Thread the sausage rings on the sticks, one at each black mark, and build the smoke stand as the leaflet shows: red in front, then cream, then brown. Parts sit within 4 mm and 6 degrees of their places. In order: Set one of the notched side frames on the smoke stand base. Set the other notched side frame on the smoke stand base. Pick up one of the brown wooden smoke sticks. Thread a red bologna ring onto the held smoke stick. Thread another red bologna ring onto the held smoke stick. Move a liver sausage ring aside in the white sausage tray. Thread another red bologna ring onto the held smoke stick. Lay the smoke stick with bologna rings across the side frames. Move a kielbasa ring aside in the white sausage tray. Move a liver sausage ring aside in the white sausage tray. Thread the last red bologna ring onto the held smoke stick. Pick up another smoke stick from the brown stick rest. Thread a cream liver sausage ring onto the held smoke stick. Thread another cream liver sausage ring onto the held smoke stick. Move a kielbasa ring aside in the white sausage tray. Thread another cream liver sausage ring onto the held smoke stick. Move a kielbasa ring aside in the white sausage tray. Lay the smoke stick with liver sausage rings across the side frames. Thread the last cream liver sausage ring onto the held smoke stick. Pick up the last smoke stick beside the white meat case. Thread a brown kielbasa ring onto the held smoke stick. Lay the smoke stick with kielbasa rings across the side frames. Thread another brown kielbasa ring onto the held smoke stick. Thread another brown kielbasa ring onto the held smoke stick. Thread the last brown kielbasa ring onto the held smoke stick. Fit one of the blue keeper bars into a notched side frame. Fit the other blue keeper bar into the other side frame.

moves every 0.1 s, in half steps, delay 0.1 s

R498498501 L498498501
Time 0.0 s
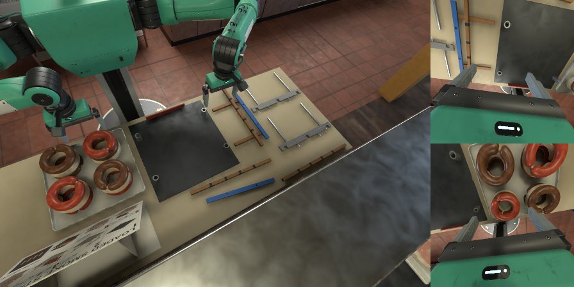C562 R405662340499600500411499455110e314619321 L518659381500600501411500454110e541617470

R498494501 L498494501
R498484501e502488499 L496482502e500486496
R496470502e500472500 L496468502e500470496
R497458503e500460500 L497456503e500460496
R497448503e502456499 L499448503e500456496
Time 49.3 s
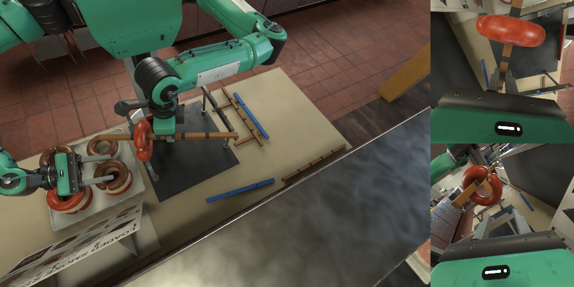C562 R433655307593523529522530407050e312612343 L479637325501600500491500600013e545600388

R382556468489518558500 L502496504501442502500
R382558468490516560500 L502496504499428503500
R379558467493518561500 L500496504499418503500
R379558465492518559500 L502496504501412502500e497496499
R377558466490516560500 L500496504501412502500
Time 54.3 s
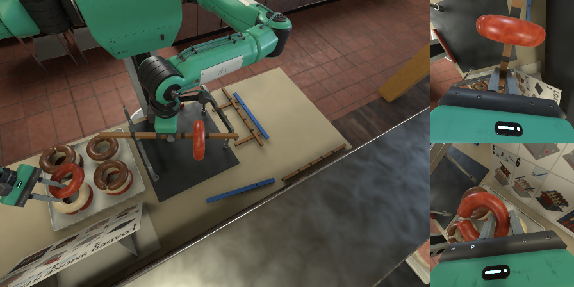C562 R394678295568574499480518404032e297604360 L480636326498600500506500400013e547595389

R567428535500498438500
R564426534502498437500
R562426535502498437500
R562424535500498436500
R561424536500498436500
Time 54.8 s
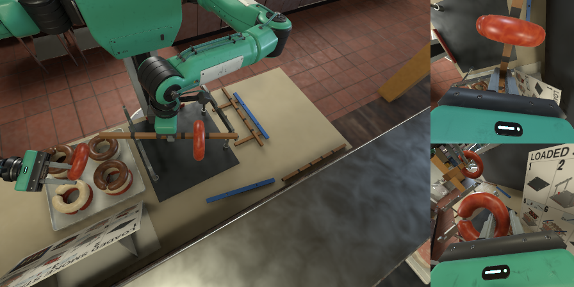C562 R412658304597525502495527404032e295605362 L480636325498600500506500400013e547595389

R558426535500498438500
R551432529501500445500e529512458
R543440527502500451500e532514459
R530454522501500464500
R518472516500500476500
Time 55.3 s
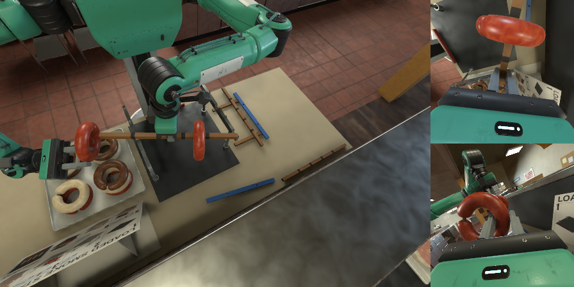C562 R425641312596474502510527404032e301609354 L480636325498600500506500400013e547595389

R509482509
R504492505500500496500
hold
hold
R517500508502498499500
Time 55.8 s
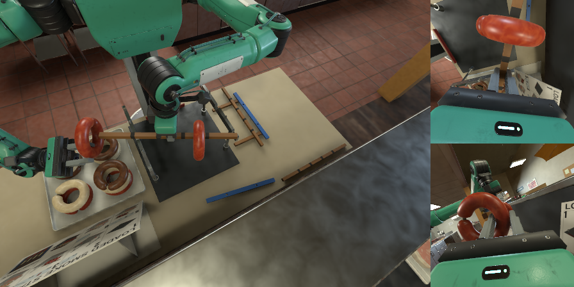C562 R427639313594466502512526404032e303611352 L480636325498600500506500400013e547595389

R537502509504498498500
R559500508
R577498509
R586500509
R587500508
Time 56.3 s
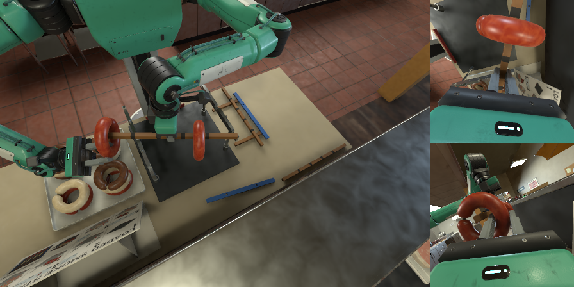C562 R443640314594465503513528405032e313616343 L480636325498600500506500400013e547595389

R589500508
R589500508e567524454
R583500508e567522458
R574500508e559522466
R556504507
